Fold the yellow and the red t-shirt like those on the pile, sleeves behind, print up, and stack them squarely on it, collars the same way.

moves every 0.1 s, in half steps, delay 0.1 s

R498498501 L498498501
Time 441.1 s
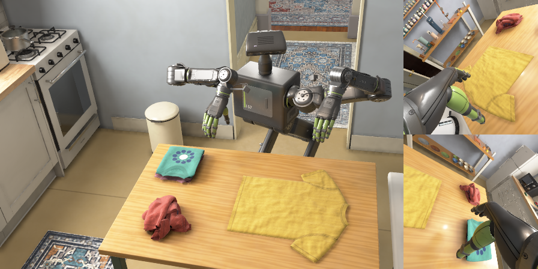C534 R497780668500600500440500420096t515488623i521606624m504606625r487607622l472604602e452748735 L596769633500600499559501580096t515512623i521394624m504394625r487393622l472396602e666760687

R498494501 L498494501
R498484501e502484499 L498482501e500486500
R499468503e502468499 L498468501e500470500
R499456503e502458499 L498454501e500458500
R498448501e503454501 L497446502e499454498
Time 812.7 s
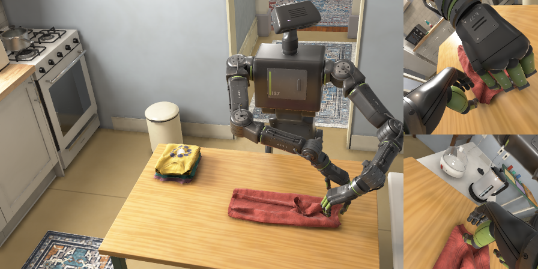C534 R606820602498600501596502471030t515524624i521570625m504569625r488570622l472572609e518759644 L598820573498600501596502471029t515475624i521431625m504430625r487431622l473428609e660772626

R497530509501500504500e513526508 L498528501501500504500
R499528506501500504500 L497528499
R499528503 L498526501499500503500
R499522503 L499522503
R498514504 L499514503
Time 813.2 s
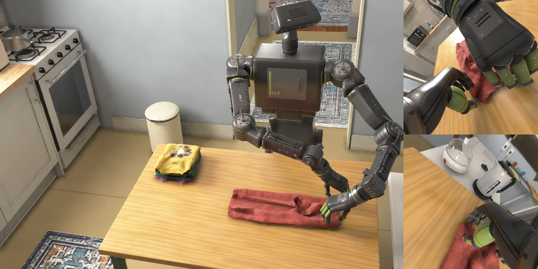C534 R606828603495600501596505471030t515524624i521570625m504569625r488570622l472572609e520765646 L597828573495600501596505471029t515475624i521431625m504430625r487431622l473428609e658775627

R498508504 L497506502500500500500
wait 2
R499496503
hold
R499500503 L499500503
R498504504 L499504503
R498506504 L499506503
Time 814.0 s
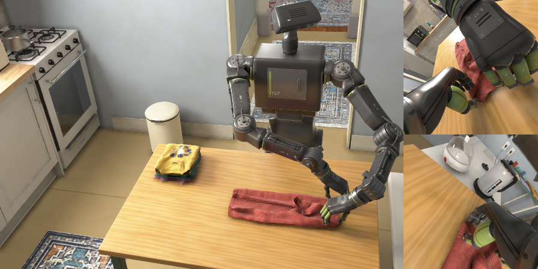C534 R606830603495600501596505471030t515524624i521570625m504569625r488570622l472572609e521767647 L597830573495600501596505471029t515475624i521431625m504430625r487431622l473428609e657776627

R498506501 L499506503
R498506501 L499506503
R499506503 L499506503
R498508504 L499506503
R498506504 L499506503
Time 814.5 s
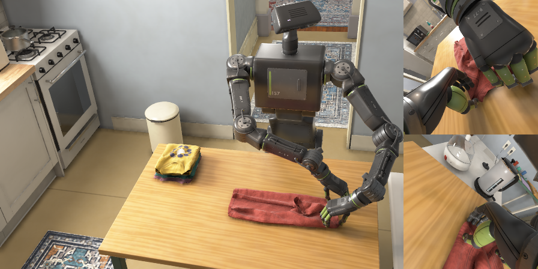C534 R606832603495600501596505471030t515524624i521570625m504569625r488570622l472572609e521768647 L597832573495600502596505471029t515475624i521431625m504430625r487431622l473428609e657777627

R498502504501500502500
R498502504
L498498501
hold
hold
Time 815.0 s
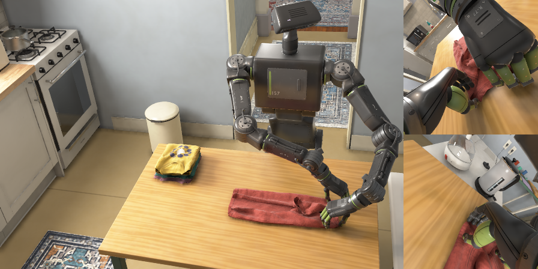C534 R606833603495600501596505471030t515524624i521570625m504569625r488570622l472572609e522768648 L597833573495600502596505471029t515475624i521431625m504430625r487431622l473428609e656777627

R495502503t500505500i500496500m500496500r500494500l500495500 L496498505t500496500i500505500m500504500r500506500l500505500
R493502505 L493498505
R492502506t500505500i500496500r500494500l500495500 L493498505i500505500m500504500r500506500
R492502506t500505500i500496500m500496501r500494500l500495500 L493498505t500497500i500505500m500504500r500506500l500505500
R491502504i500496500r500494500l500495500e495514506 L493500505t500497500i500505500m500504500r500506500l500506500
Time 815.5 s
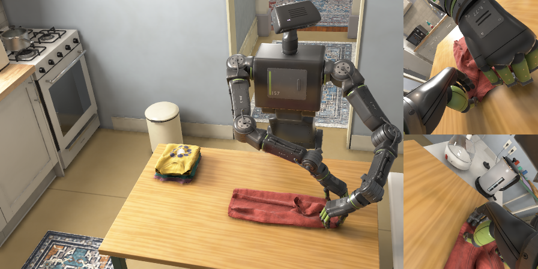C534 R605833603495600501596505471022t514528624i521565625m504565625r488563622l472566609e521769648 L596833573495600501596505471021t515472624i521436625m504435625r487437622l473433609e656778627

R491502504t501504500i500496500m500496500r500494500l500495500e496518508 L493500505i500505500m500504501r500506500
R491502504t500505500i500495500m500495500r500494500l501495500 L493498505t500496501i500506500m500504501r500506499l500506500
R491502504t500505500i500495500m500495500r500494500l501495500 L493498505t500496500i500506499m500504500r500506500l500506500
R492502506t500505500i500495500m500495500r500494499l500495500 L492500503t500495500i500506500m500505500r500506500l500506500
R492502506t500505500i500495500m500495500r500494499l500495500 L493500505t500494500i500506500m500505500r500505500l500506500
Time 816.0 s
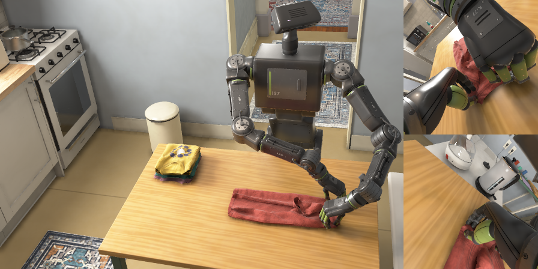C534 R603833603495600502596505471010t515534625i521559625m504559626r487554622l473558609e519771648 L595834574495600501596505471009t515467625i521444625m504442625r487446622l472443610e655778627

Rt500506500i500494500m500494500r500494500l500495500 Li500505500m500505500r500506500l500506500
Rt501506500i500494500m500494500l500495500 Lt500494500i500507499m500505500l500506500
R494504502t501508499i500493499m500494499l500495500 Lt500493499m500505500
Rt501504499i500492498m500493499l500496500 L498500501t499492500m500505500
Ri500492498m500493499 Lt499492499m500506499
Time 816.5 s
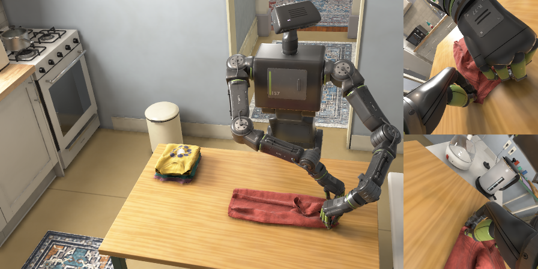C534 R603833604495600501596505471003t514537626i522555627m504554626r487547622l472551609e519771648 L594834574495600501596505471000t516462625i521452625m504448626r487453622l472451610e655778627

Rt501506499i499496499m500497499 Lt500491499
Rt502518495i498491497m501496497 Lt501489496i500505498m500503498
Rt503529489i498486494m501493496 Lt502477492i499510496m501507497
Rt504536484i498482492m501491495 Lt503466485i498515493m501510495
Lt503464484i497515492
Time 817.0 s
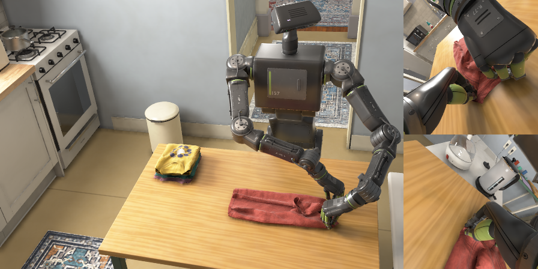C534 R603833604495600501596505471000t514537626i521551626m504551626r487547622l472549609e519771648 L594834574495600501596505471000t515460626i522453625m504450626r487453622l472451610e655778627

hold
Rt506535485m501491496
R495502503 L498498501t503468485
R492494503499500498500i497485493 L495492503501500497500
R488486503498500494500t506535485m501490495 L492482506499500496500
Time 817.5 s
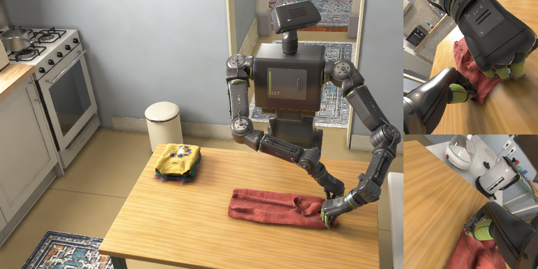C534 R602833604495600501596505471000t512538626i522549625m503551626r487547622l472549609e518771648 L594833574495600502596505471000t515455625i523450626m504450627r487453622l472451610e655778627

R483476507497500492500t506535485i497484493 L486472507497500492500
R480468509497500492500 L480464509497500492500
R478464510498500494500 L478464510498500494500
R478466510499500496500 L478466510499500496500
R477468509499500496500 L477466509498500497500
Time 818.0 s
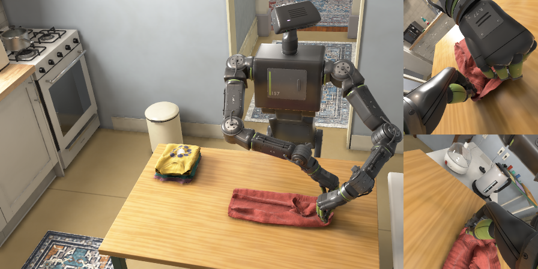C534 R598826605501600499596499471000t512540626i521551626m502551626r487547622l472549609e510770649 L590826575501600500596499471000t514453624i523450626m504452626r487453622l472451610e655776626

R474468508 L474468508498500497500
R471470510499500496500 L471470510
R472472512 L471472510501500497500
R477478509499500498500 L477478509499502496500
R485484506499500498500 L483484507
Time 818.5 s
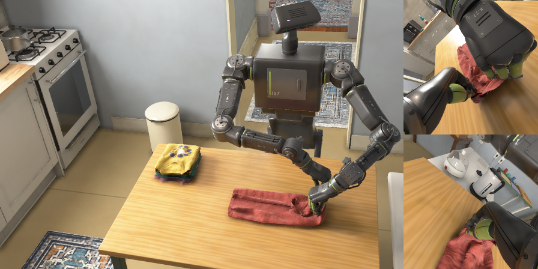C534 R591818607504600499596495471000t512540626i521551626m502551626r487547622l472549609e500768650 L583818577504600499596496471000t514453624i523450626m504452626r487453622l472451610e653774624

R491492504
hold
hold
R492488506 L492488506499500498500e498490494
R481476508499500498500 L480476509498500497500
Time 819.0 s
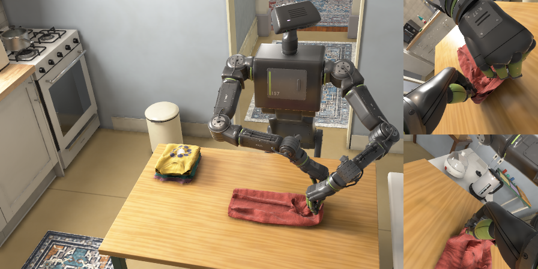C534 R589817608505600498596495471000t512540626i521551626m502551626r487547622l472549609e497767651 L581817578505600499595495471000t514453624i523450626m504452626r487453622l472451610e652773623

R468464510497500495500 L467464513495500496500
R459458514494500495500e453480513 L459458514495500496500
R455456516495500496500 L454456514497500495500
R455458516497500495500 L454458514497500495500
R452462515495500493500 L454462517494500495500
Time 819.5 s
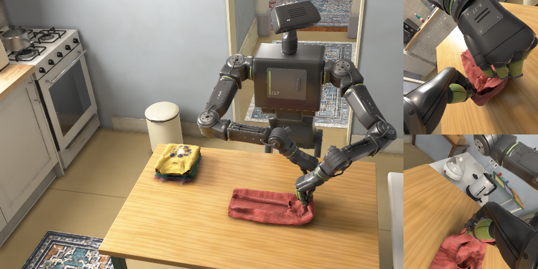C534 R580807610509599495595490471000t512540626i521551626m502551626r487547622l472549609e487763654 L571807580509599495595490471000t514453624i523450626m504452626r487453622l472451610e647769619

R450464515494500495500 L451464517494498495500
R448466516494500495500 L448466516494498495500
R445466516494498495500 L446466517494500495500
R444470517494498495500 L444470517493500493500
R444476517494500495500 L444476517493500493500
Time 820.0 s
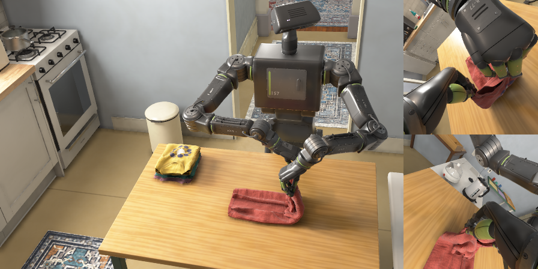C534 R566797614514598489595483473000t512540626i521551626m502551626r487547622l472549609e473760662 L557797584514598489595483472000t514453624i523450626m504452626r487453622l472451610e637765615

R445488518494500495500 L444486517494500495500
R446498517494500495500 L445498516494500495500
R446512517494498492500 L446512517493500493500
R445522516494498492500 L446522517493498493500
R446530517494500495500e468512556 L446530517494498495500
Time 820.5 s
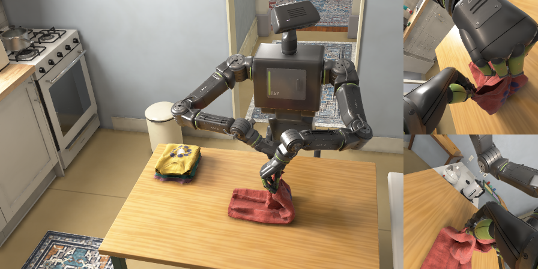C534 R550797618521596483593475474000t512540626i521551626m502551626r487547622l472549609e460762676 L542797588521596483593475474000t514453624i523450626m504452626r487453622l472451610e623762614

R448534516494500495500e471508554 L448532516494500495500
R451536517494498495500e477512552 L451534517494500495500
R454534514494498495500 L454534514492498496500
R456534513494500495500 L456536513494498495500
R457538515497500495500 L457536515495500496500
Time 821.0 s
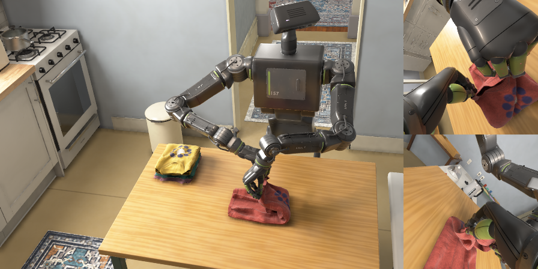C534 R536807621527594477592468477000t512540625i521551626m502551626r487547622l472549609e453765691 L528807591527594478592468477000t514453624i523450626m504452626r487453622l472451610e609763616

R459540514497498495500 L457538515495500496500
R460540513495498496500 L461540514495498496500e454496514
R469534511 L469534511496498498500e465486509
R481524508497500499500 L480522506497500499500e475486505
R492510503 L493510505e484492501
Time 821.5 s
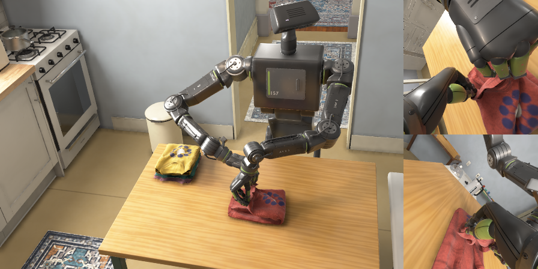C534 R525817624531592474591463479000t512540625i521551626m502551626r487547622l472549609e451769702 L517817594531591474591463479000t514453624i523450626m504452626r487453622l472451610e597763620

hold
R504498502
hold
L501498502
R501498502
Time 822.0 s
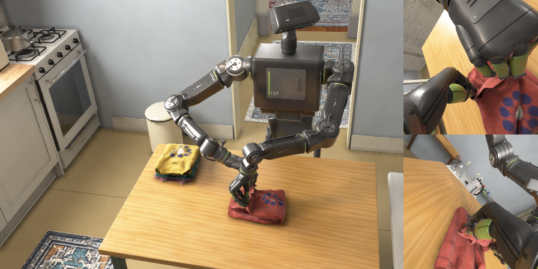C534 R525818624531591473591463479000t512540625i521551626m502551626r487547622l472549609e451770704 L517818594531591474591463479000t514453624i523450626m504452626r487453622l472451610e596762620

R503498501
hold
hold
hold
R503498501
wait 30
R498504504499500498500 L495504503499500498500
R492508506 L486508505e477492509
